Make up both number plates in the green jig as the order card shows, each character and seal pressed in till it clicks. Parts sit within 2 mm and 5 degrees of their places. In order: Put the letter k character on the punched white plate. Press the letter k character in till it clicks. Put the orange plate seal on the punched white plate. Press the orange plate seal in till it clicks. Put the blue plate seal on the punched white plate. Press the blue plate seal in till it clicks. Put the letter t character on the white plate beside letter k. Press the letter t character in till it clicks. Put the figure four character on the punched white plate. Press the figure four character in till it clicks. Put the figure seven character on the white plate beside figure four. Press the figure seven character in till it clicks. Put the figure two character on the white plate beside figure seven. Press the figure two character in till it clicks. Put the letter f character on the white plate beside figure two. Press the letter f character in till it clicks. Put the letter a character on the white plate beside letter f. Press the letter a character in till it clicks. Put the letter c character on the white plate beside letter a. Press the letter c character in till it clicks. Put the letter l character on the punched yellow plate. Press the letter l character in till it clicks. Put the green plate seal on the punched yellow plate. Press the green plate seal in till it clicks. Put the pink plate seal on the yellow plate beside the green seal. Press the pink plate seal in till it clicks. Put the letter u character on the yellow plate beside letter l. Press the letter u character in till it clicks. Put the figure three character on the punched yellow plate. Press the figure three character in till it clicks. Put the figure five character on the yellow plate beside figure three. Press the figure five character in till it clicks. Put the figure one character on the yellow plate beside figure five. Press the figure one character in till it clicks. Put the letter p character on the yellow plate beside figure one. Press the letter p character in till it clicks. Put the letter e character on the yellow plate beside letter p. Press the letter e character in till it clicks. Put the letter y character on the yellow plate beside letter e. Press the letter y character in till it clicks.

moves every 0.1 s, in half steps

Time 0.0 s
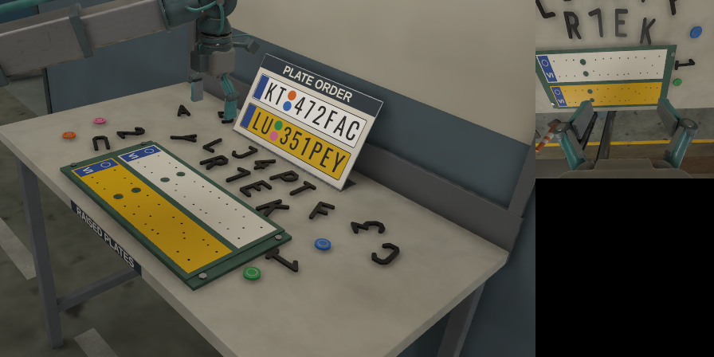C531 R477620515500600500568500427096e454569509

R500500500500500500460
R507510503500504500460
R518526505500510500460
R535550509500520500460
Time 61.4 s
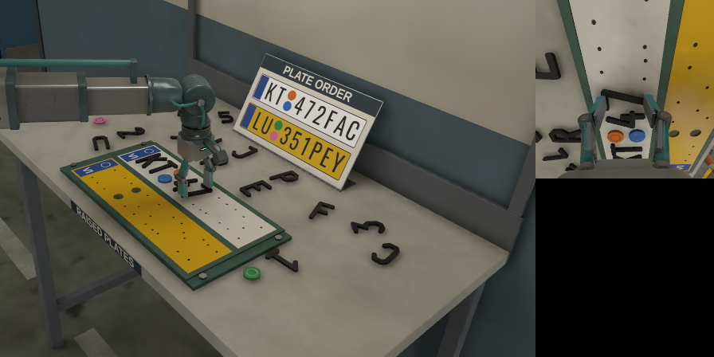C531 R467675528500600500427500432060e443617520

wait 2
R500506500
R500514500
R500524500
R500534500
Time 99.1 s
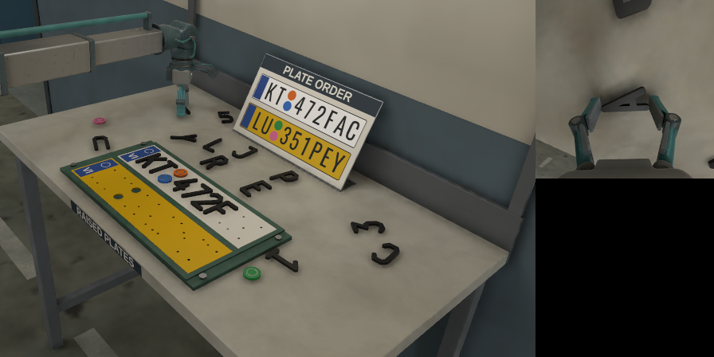C531 R444679647501600500501500400075e428620628

R517448451502510501500
R529462415500518500500
R538474386500524500500
R545486363500528500500
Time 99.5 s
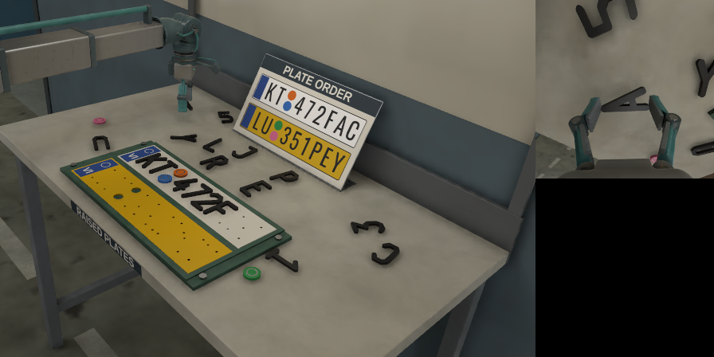C531 R447671638500600500495500400075e431613616

R548492354500530500500
R550498348500532500500
R551500346498532499500
R551500346498532499500
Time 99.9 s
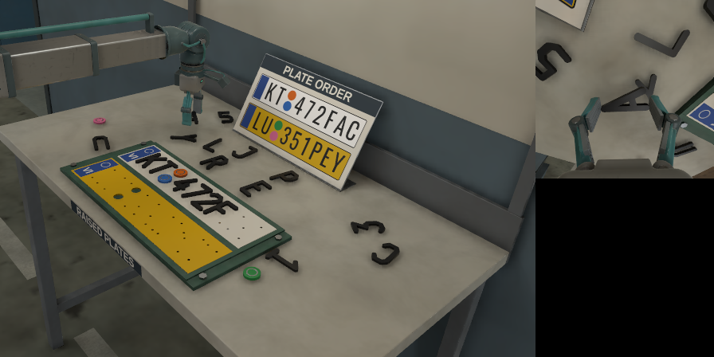C531 R456670610500600501475501403075e438613592

R551500346498532499500
R551500346500532500500
R552500344500532500500
R550500343500532500500
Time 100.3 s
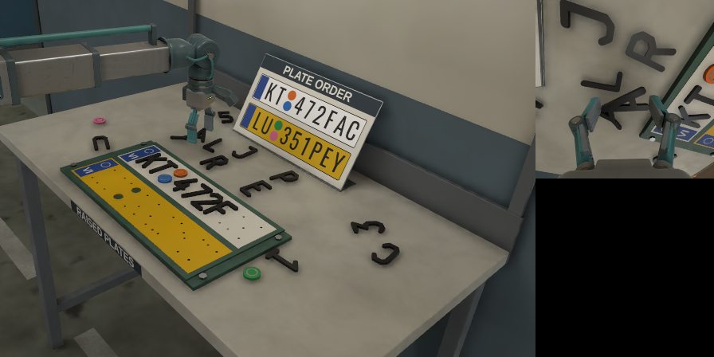C531 R465670583500600501457501410075e444613569

R549500345498532499500
R551500346498532499500
R551500346498532499500
R551500346500532500500
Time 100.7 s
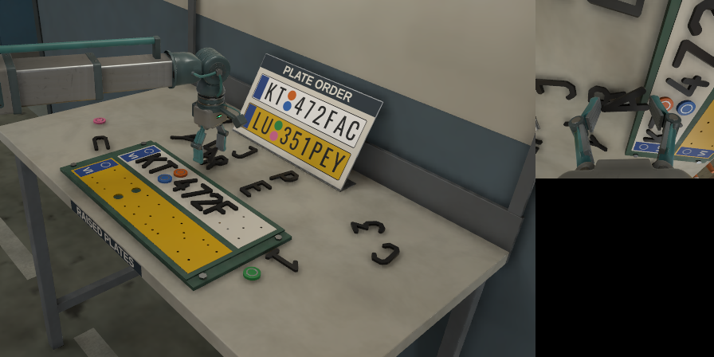C531 R473670557500600500440501420075e451613545

R551500346500532500500
R551500346498532499500
R551500346498532499500
R551500346498532499500
